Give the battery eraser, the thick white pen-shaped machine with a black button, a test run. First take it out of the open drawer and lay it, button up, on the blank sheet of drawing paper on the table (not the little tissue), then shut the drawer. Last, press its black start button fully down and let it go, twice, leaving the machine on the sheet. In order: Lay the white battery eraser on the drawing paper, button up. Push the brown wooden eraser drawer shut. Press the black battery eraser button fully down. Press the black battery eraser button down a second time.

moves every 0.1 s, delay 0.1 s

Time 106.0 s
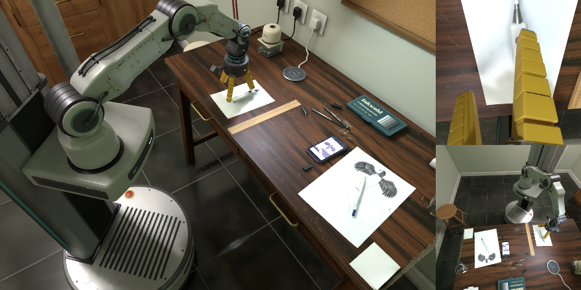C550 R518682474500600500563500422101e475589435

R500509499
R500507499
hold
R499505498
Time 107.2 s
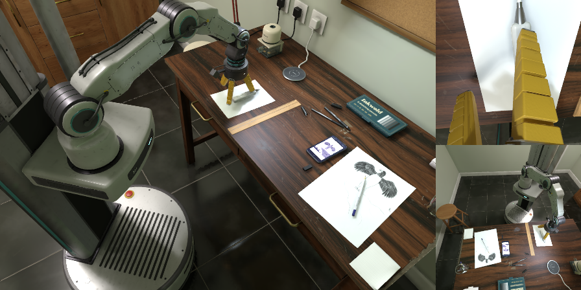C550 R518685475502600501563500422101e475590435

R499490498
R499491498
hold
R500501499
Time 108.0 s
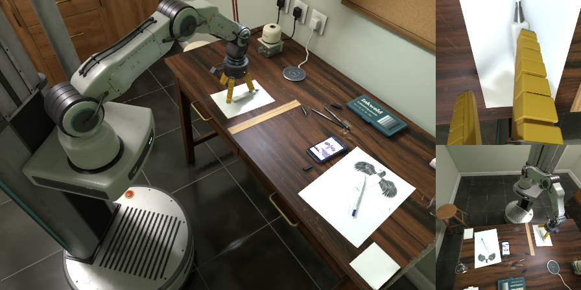C550 R518684475500600500563500422101e475590435

R500505499
hold
hold
hold
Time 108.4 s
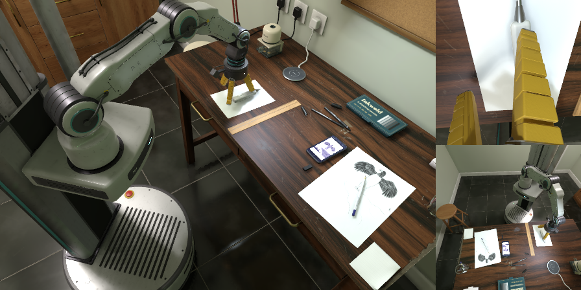C550 R518685475501600501563500422101e476590435

hold
hold
hold
hold
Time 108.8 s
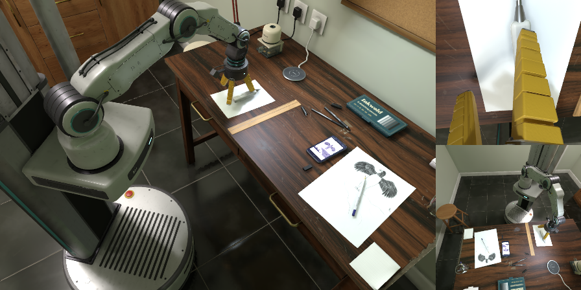C550 R519685475501600501563500422101e475590435

hold
R499498498
R498490497
R497475496
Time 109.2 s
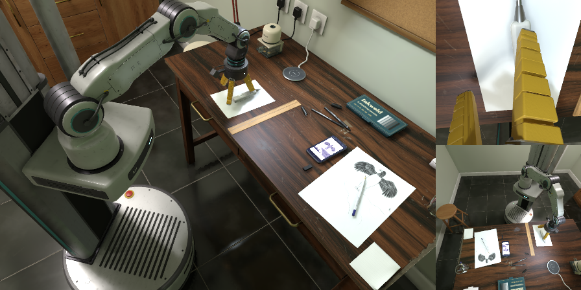C550 R518685475501600501563500422101e475590435

R494463494
R487458487
R480459480
R478463477
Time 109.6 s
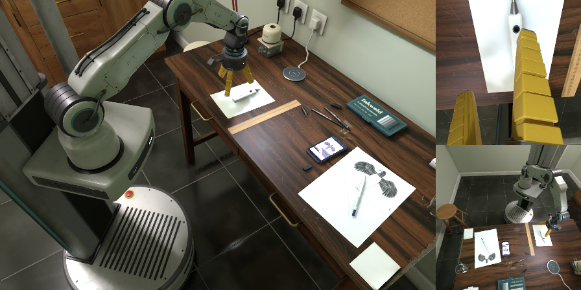C550 R515671472500600500563500422101e472578432

R479469478
R484478484
R490487490
R496494495
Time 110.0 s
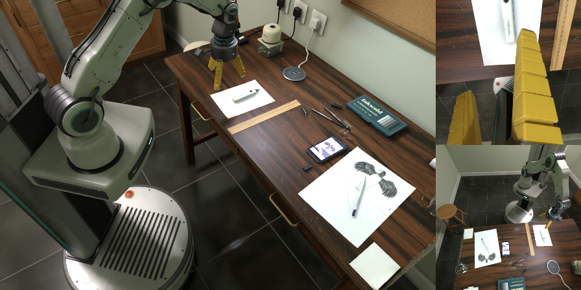C550 R506658464501600500563500422101e464562425

hold
hold
R500500499
hold
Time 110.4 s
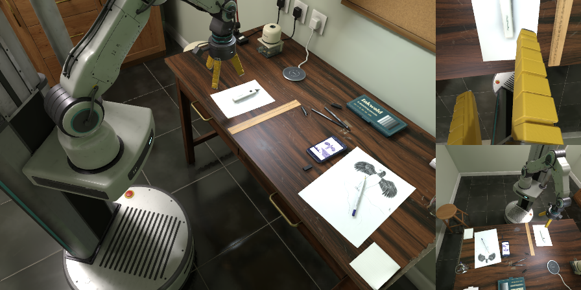C550 R505656463500600500563500422101e463561424

hold
hold
hold
hold
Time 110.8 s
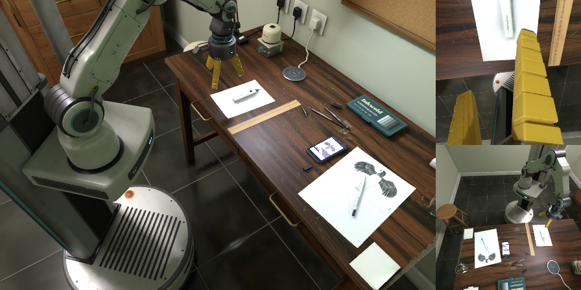C550 R505656463500600500563500422101e463561424

hold
hold
hold
hold
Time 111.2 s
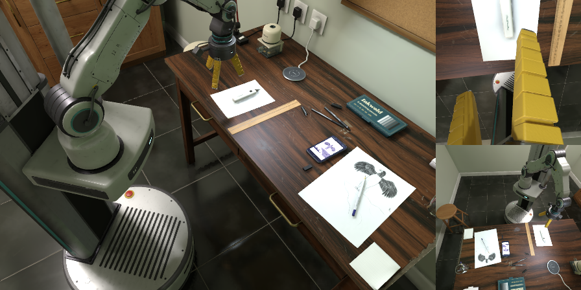C550 R505656463500600500563500422101e463561424

done
